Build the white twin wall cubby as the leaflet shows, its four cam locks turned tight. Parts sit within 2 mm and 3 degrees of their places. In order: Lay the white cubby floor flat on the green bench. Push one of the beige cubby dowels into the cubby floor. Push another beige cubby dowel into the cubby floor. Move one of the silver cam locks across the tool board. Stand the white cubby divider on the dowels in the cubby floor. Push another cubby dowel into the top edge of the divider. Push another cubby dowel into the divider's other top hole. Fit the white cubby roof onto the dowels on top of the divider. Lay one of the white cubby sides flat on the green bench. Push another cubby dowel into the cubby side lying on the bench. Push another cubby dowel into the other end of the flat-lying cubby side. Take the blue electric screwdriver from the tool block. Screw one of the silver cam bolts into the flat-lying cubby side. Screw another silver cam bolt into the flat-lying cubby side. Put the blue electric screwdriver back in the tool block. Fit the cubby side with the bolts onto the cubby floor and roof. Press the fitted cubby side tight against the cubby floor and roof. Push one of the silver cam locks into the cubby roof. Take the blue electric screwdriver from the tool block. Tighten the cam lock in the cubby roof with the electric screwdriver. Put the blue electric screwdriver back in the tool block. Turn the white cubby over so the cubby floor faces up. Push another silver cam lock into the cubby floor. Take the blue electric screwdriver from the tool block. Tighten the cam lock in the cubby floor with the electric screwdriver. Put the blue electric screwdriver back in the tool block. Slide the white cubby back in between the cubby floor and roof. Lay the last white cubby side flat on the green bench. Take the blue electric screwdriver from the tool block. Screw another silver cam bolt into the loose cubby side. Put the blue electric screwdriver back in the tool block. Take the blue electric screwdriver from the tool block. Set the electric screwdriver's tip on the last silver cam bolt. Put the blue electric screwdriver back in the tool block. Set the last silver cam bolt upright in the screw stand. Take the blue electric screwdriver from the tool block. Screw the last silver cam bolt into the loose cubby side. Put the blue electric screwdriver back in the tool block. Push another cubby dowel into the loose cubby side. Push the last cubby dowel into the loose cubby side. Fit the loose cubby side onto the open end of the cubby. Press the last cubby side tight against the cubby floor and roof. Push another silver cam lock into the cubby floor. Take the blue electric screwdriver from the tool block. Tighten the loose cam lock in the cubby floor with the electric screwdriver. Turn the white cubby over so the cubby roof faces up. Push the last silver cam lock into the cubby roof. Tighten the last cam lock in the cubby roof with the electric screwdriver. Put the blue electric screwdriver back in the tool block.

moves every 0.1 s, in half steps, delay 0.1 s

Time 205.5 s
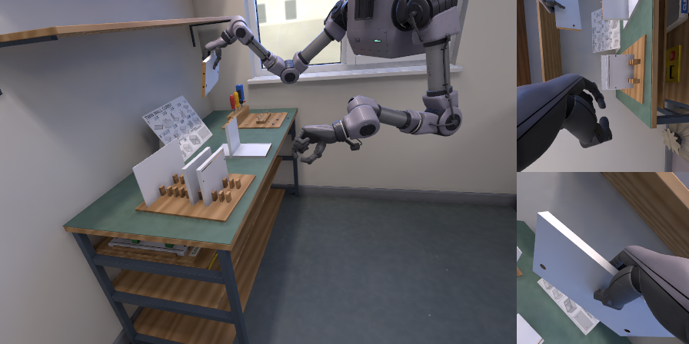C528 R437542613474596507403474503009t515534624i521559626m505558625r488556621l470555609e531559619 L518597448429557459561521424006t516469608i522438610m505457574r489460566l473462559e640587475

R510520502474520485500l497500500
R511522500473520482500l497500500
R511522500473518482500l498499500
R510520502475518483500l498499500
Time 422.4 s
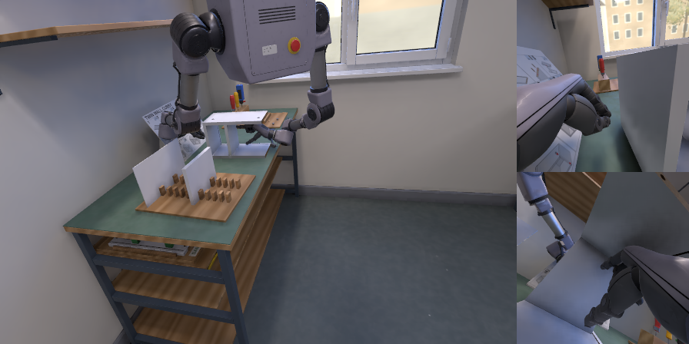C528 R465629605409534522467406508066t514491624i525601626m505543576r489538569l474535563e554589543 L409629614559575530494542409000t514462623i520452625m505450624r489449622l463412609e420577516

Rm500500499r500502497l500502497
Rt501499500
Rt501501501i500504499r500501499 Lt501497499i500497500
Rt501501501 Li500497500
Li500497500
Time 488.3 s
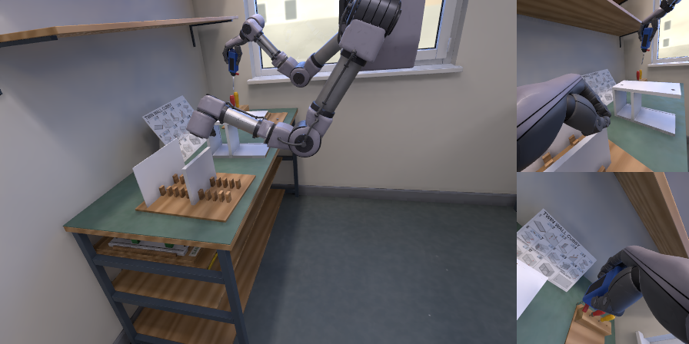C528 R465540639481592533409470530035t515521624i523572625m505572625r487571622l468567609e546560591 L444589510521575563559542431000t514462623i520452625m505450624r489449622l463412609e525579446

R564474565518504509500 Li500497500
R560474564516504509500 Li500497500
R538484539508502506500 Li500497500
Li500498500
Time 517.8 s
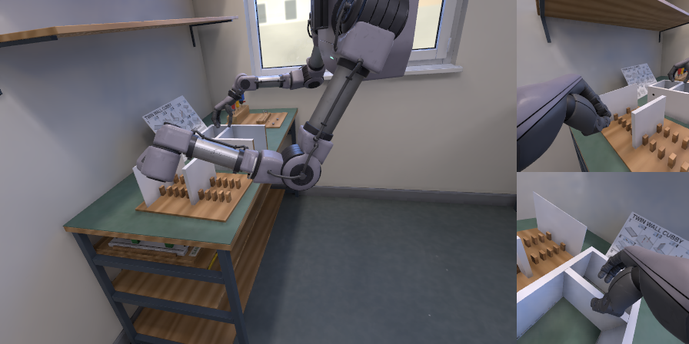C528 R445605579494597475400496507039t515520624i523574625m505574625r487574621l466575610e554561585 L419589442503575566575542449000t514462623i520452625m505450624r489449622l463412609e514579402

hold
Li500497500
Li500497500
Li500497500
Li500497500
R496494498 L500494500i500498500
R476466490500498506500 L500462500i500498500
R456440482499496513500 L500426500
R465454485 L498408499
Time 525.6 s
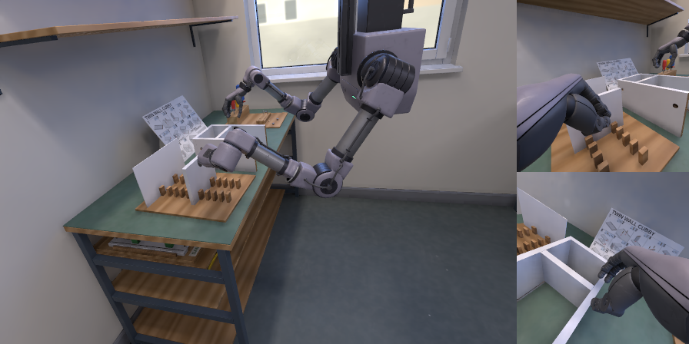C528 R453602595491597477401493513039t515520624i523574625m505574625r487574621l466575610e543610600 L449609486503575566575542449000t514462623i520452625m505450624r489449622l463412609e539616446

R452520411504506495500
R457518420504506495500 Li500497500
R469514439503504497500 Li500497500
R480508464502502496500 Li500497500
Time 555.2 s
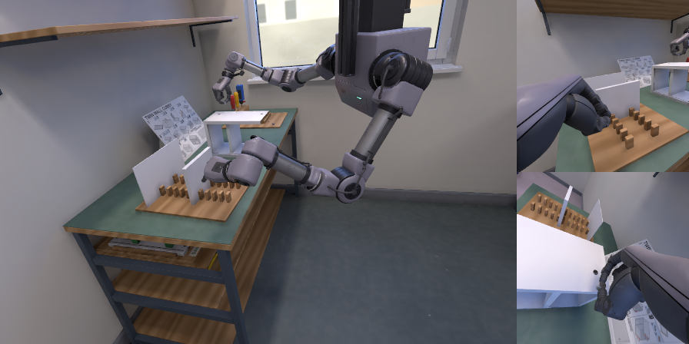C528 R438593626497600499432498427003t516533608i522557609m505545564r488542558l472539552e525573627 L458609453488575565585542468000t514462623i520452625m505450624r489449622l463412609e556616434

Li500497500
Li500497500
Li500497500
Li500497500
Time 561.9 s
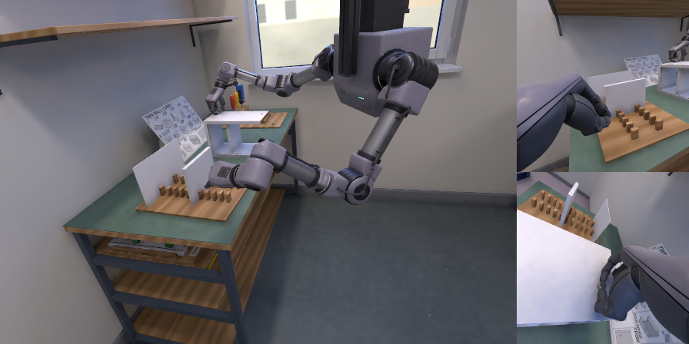C528 R433603620498600500435498424006t515531608i522559609m505545564r488542558l472539552e524577625 L460609449486575565586542470000t514461623i520452625m505450624r489449622l463412609e557616433

Rm500499505r500499505l500499504
Rt500498500m500500506r500499506l500498505 Li500497500
Ri500501500m500500506r500499505l500499505 Li500497500
Rm500500505r500499504 Li500497500
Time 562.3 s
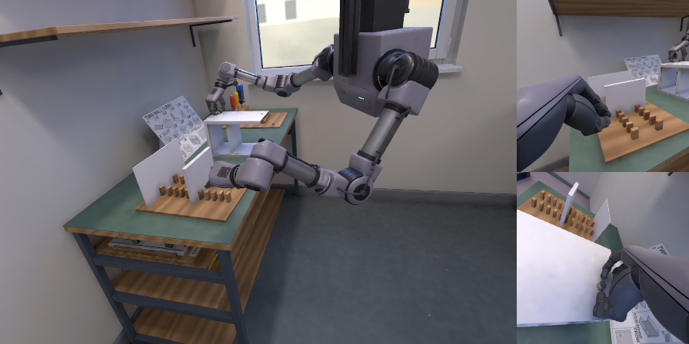C528 R433604620498600499435498424014t515527608i523566609m505544571r489540564l473537557e524577625 L460609449486575565586542470000t514461623i520452625m505450624r489449622l463412609e557616433

Rl500500502 Li500498500
Li500498500
Rm500500501
R500498500 Li500497500
R501484503503500499500 Li500497500
R505472509507500494500 Li500497500
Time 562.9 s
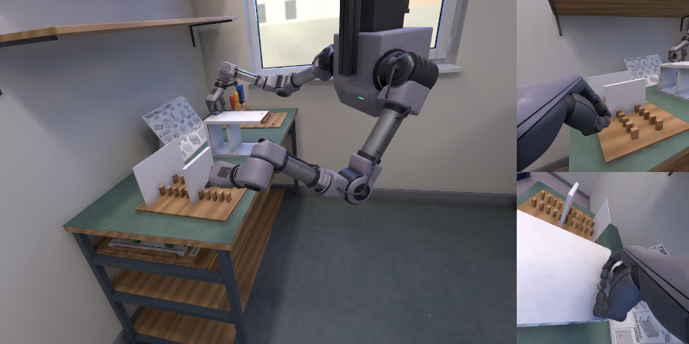C528 R433603620498600500435499424013t515527608i523566609m505544574r489540566l473538559e524576625 L460609449486575565586542470000t514461623i520452625m505450624r489449622l463412609e557616433

R509476519514500486500 Li500497500
R513488525518500482500 Li500498500
R511500515512500486500 Li500498500
R506510507
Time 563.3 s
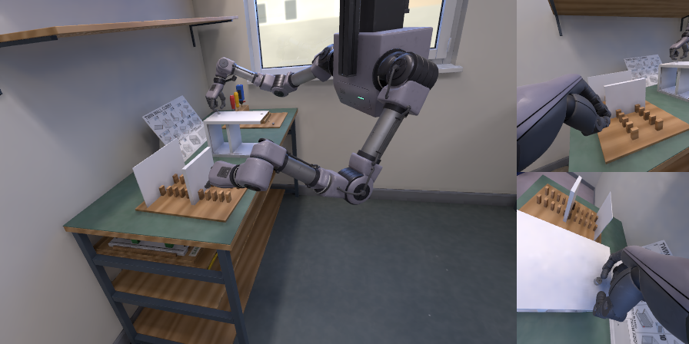C528 R436599625507599510435512425013t515527608i523566609m505544574r489540566l473538559e518576621 L460609449486575565586542470000t514461623i520452625m505450624r489449622l463412609e557616433

R502516501
R500518500 Li500497500
R498516499 Li500497500
R500516500 Li500497500
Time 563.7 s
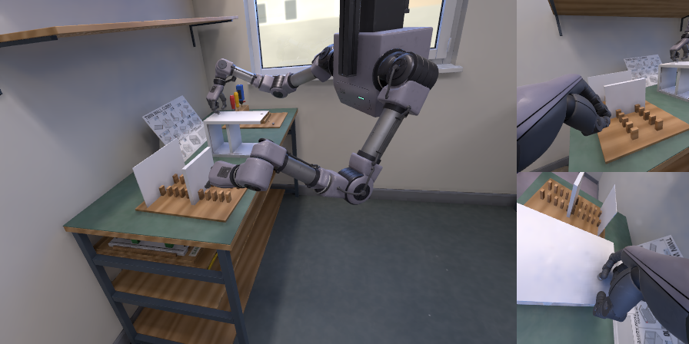C528 R436602625509599510436514425013t515527608i523566609m505544574r489540566l473538559e519577620 L460609449486575565586542470000t514461623i520452625m505450624r489449622l463412609e557616433

R500510500i500501501 Li500498500
Li500498500
hold
Ri500502502 Li500497500
R502502501 Li500497500
R502486501i500503502 Li500497500
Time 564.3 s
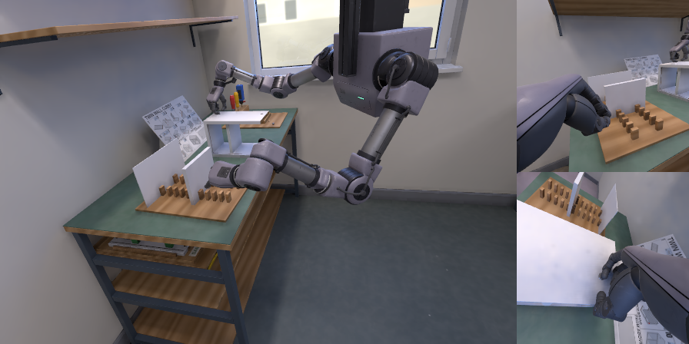C528 R436603625509599510436513425012t515527608i523565609m505544574r489540566l473538559e519577620 L460609449486575565586542470000t514461623i520452625m505450624r489449622l463412609e557616433

R502470501i500503502 Li500498500
R500460500i500501500 Li500498500
R500464500i500499499
R500474500 Li500497500
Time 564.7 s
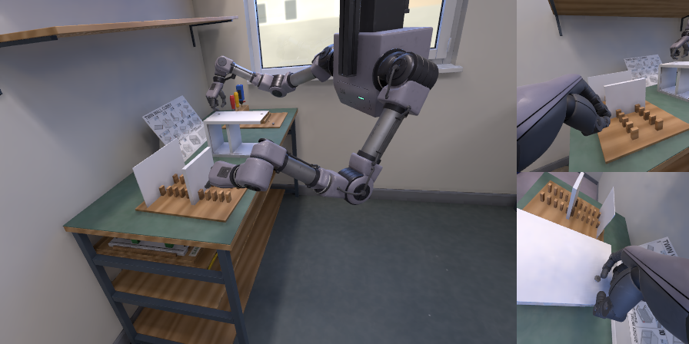C528 R436596625509599510436514425014t515527608i523567610m505544574r489540566l473538559e517575620 L460609449486575565586542470000t514461623i520452625m505450624r489449622l463412609e557616433

R500486500 Li500497500
R500494500 Li500497500
Li500498500
Li500498500
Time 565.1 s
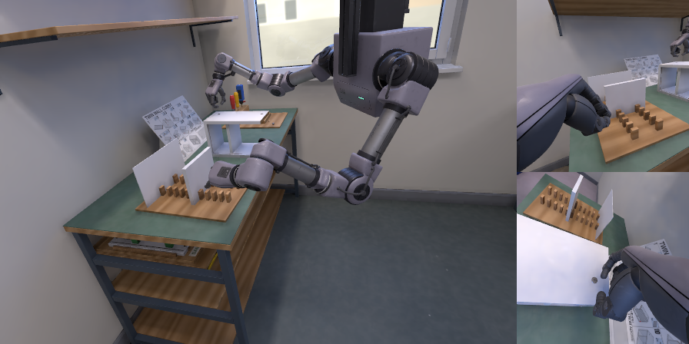C528 R436594625509599511436514425013t515527608i523566609m505544574r489540566l473538559e517574620 L460609449486575565586542470000t514461623i520452625m505450624r489449622l463412609e557616433

hold
Li500497500
Li500497500
Li500497500
Li500498500
Li500498500
Rt500498504i500504506m500500504r500500501
Rt500488512i501516514m500501520r500498513l500498506 Li500497500
Rt500474516i502530515m500528544r500511539l500501527 Li500497500
Rt500469511i503530509m500554545r497547554l496525547 Li500497500
Rt500472503i502523501m500553529r495564541l489555541 Li500498500
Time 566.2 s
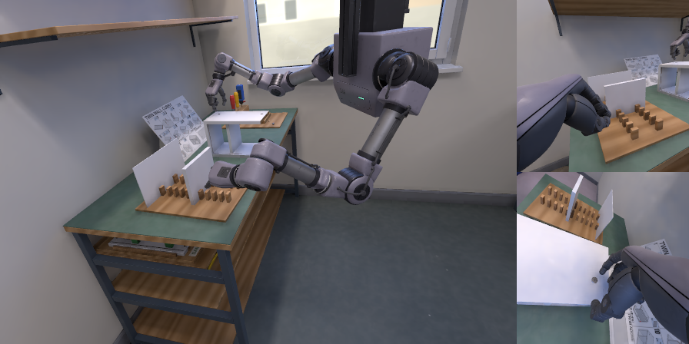C528 R436594625509599511436514425062t515504624i525595626m505566617r489549605l473538587e517574620 L460609449486575565586542470000t514461623i520452625m505450624r489449622l463412609e557616433

Rt500484499m500537509r496549518l488559519 Li500498500
Rm500518500r497528500
Rr499512498l497516495 Li500497500
Rl498508496 Li500497500
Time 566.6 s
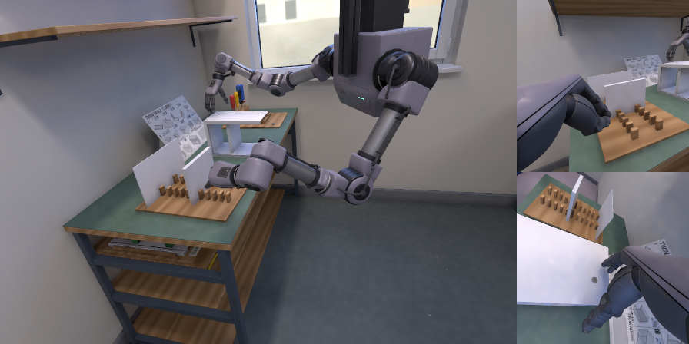C528 R436594625509599510436514425096t515488623i526606624m505605625r484603622l461597606e517574620 L460609449486575565586542470000t514461623i520452625m505450624r489449622l463412609e557616433

R499498502500502500500t500502501i500498501m500498500r500499499l500498501 L500494500i500497500
R497494518499514502500t500505501i500495501m500494500r501494500l501494503 L500462500i500497500
R494492534498526506500t500508501i499492501m500491500r501490500l502490504 L500426500i500498500
R491490542498532506500t500510501i499491500m500490500r501490500l502491503 L500408500i500498500
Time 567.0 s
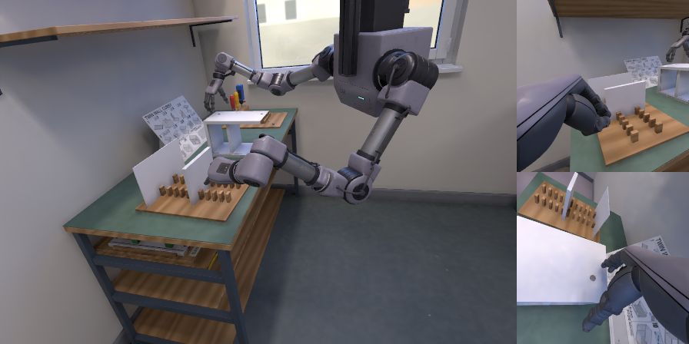C528 R436593629508599509428512431094t515491624i525600626m505600625r484600622l462593608e518573622 L460601449486575565586542470000t514461623i520452625m505450624r489449622l463412609e554614433

R491488544498532506500t500512501i499490500m500489500r501489500l500498501 L500412500
R491488542500532506500i499490500m500490500r500495500l500498501 L498446499
R494490541500532506500i500495500m500495500r500495500l500498500 L500482500i500497500
R495490543499534508500t500502498i500496500m500496500r500496500 Li500497500
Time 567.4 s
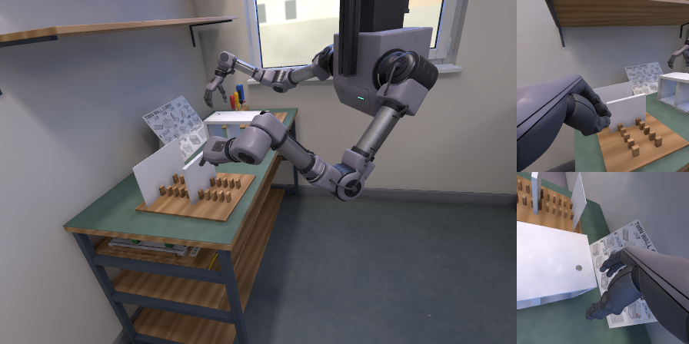C528 R434591638506600506414508450069t515504625i524589626m505588625r485590622l463588609e522570626 L460589449486575565586542470000t514461623i520452625m505450624r489449622l463412609e549611431

R492490544497534507500t500499499i500498500m500498500l500499500 Li500497500
R492488544498532506500t500502500 Li500498500
R491490542498532506500t500503500i500498500m500499500 Li500498500
R494490541500532506500t500513500i500493500m500496500
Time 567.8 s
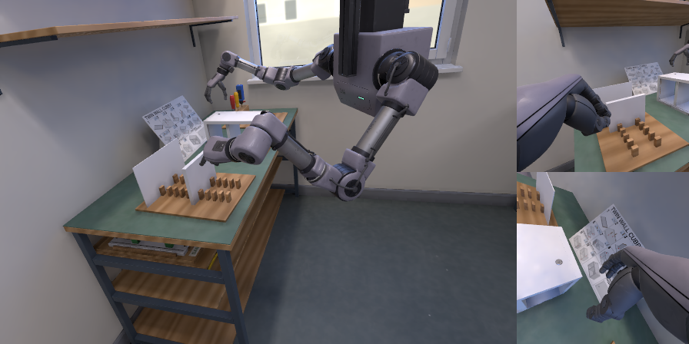C528 R432588647503600503404503473066t515505625i524587625m505587625r486587622l464587609e525568629 L460589449486575565586542470000t514461623i520452625m505450624r489449622l463412609e550611431

R494490541500532506500t500501500i500499500m500500501 Li500497500
R493490543500532506500t500499500i500502500m500501500 Li500497500
R493490538498530506500 Li500497500
R496494524498518504500i500502500 Li500498500
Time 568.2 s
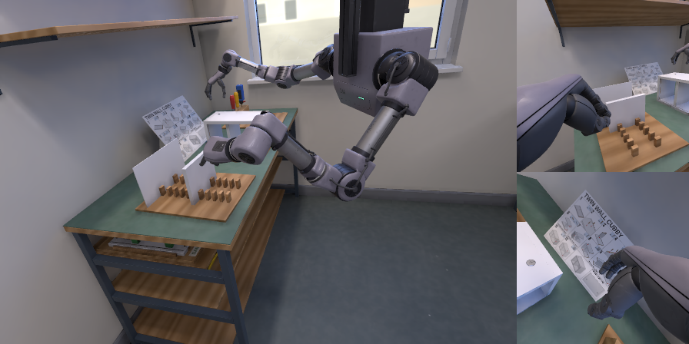C528 R430586656499600501400499497063t515508625i524586626m505586625r486587622l464587609e526567630 L460589449486575565586542470000t514461623i520452625m505450624r489449622l463412609e550611431

Li500498500
hold
Li500497500
Li500497500
Li500497500 B501493496
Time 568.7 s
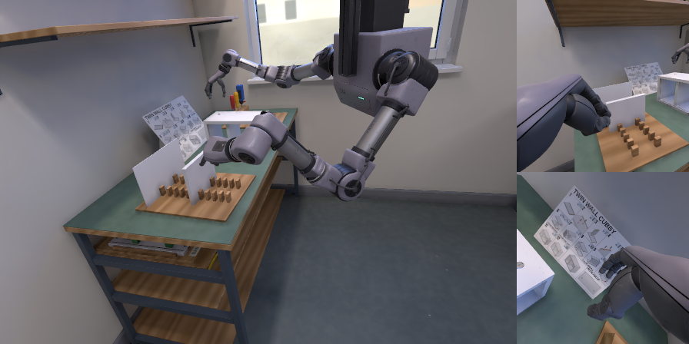C528 R430586657498600501400498499064t515508625i524587626m505587625r486587622l464587609e526567630 L460589449486575565586542470000t514461623i520452625m505450624r489449622l463412609e550611431

Li500498500 B504482490
Li500498500 B506469483
B508457477
Li500497500 B509447471
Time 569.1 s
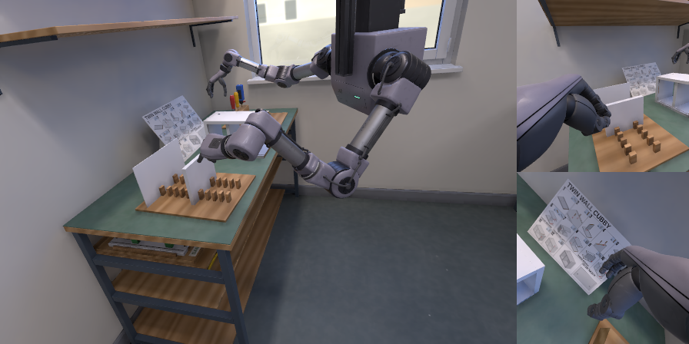C528 R432586670498600501400498503064t515508625i524587626m505587625r486587622l464587609e526567644 L454589462488575565585542467000t514461623i520452625m505450624r489449622l463412609e541611444

Li500497500 B510441468
R499498502 Li500497500 B511437465
Li500497500 B511438465
Li500498500 B511439466
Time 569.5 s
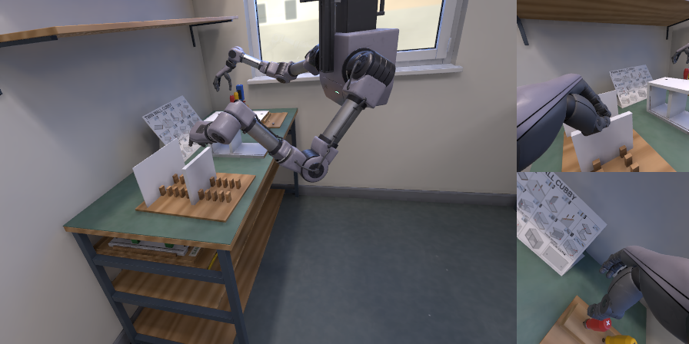C528 R438586710498600501401498512064t515508625i524587626m505587625r486587622l464587609e530567675 L440589501495575566581542459000t514461623i520452625m505450624r489449622l463412609e524611474

Li500498500 B510443469
L501500498 B509450472
B507460478
Li500497500 B505472485
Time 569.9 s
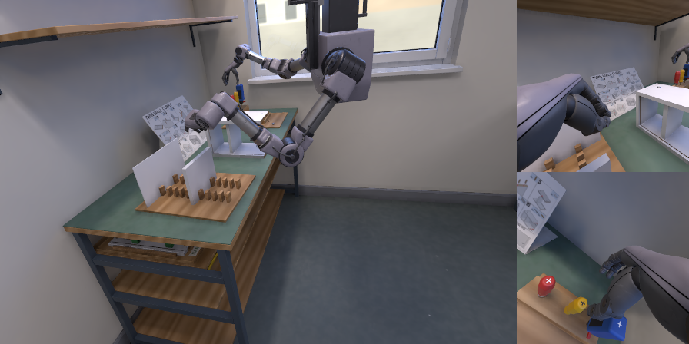C528 R447586746498600502402498521064t515508625i524587626m505587625r486587622l464587609e535567700 L430589537501575566577542452000t514461623i520452625m505450624r489449622l463412609e512611501

Li500497500 B503484491
Li500497500
Li500498500
Li500498500
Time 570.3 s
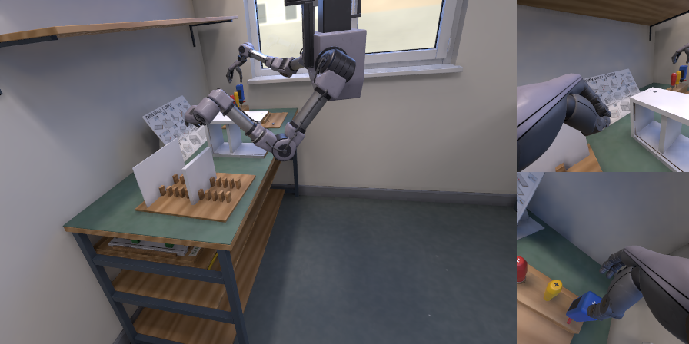C528 R450586754498600502403498524064t515508625i524587626m505587625r486587622l464587609e536567705 L428589546502575566576542450000t514461623i520452625m505450624r489449622l463412609e511611506

hold
hold
Li500497500
Li500497500
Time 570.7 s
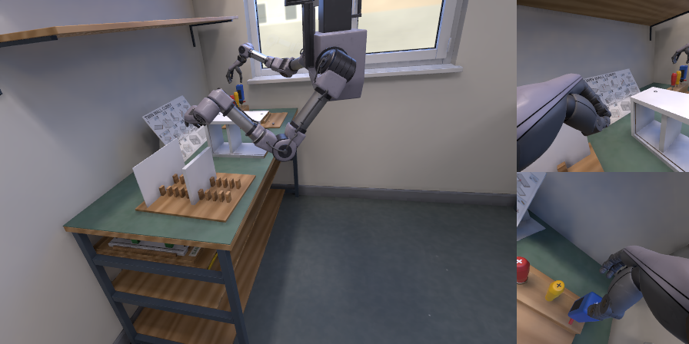C528 R450586754498600502403498523064t515508625i524587626m505587625r486587622l464587609e536567704 L428589545502575566576542450000t514461623i520452625m505450624r489449622l463412609e511611506

Li500497500
Li500497500
Li500498500
R506500500 Li500498500
R518500503500502500500
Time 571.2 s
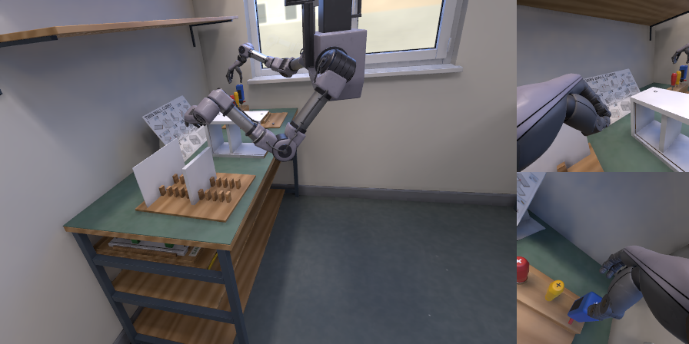C528 R450586754498600502403498523064t515508625i524587626m505587625r486587622l464587609e537567705 L428589545502575566576542450000t514461623i520452625m505450624r489449622l463412609e511611506

R522500505500504500500
R516500502
R509500499 Li500497500
R503500499 Li500497500
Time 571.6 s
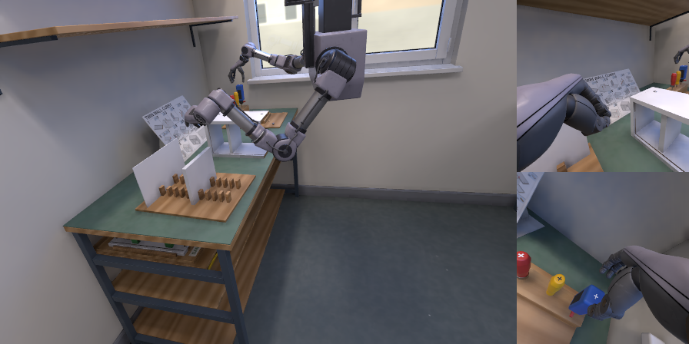C528 R454586754499600502403498525064t515508625i524587626m505587625r486587622l464587609e544563708 L428589545502575566576542450000t514461623i520452625m505450624r489449622l463412609e511611506

Li500497500
Li500498500
Li500498500
hold
Li500497500
Li500497500
Li500497500
R500510500 Li500497500
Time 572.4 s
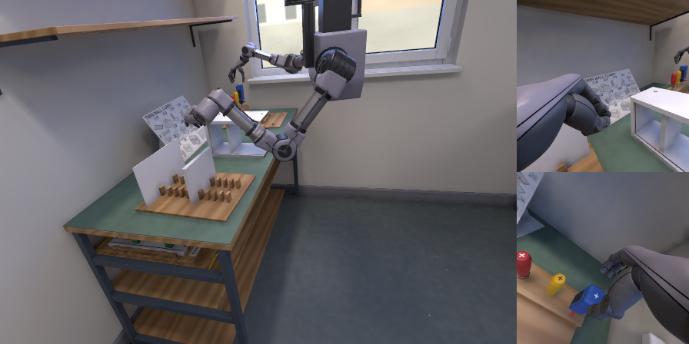C528 R454586754498600502403498525064t515508625i524587626m505587625r486587622l464587609e544563708 L428589545502575566576542450000t514461623i520452625m505450624r489449622l463412609e511611506

R502530501 Li500498500
R502546501 Li500498500
R502550501
R500550500
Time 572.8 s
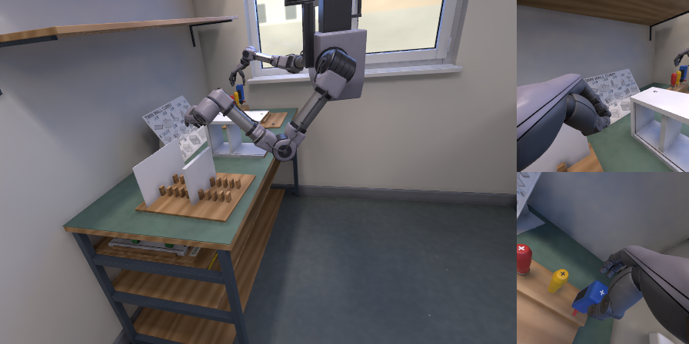C528 R454594754498600502403498525064t515508625i524587626m505587625r486587622l464587609e547564708 L428589545502575566576542450000t514461623i520452625m505450624r489449622l463412609e511611506

R500550500
R501550498499500502500 Li500497500
R503550499 Li500497500
R502540501 Li500497500
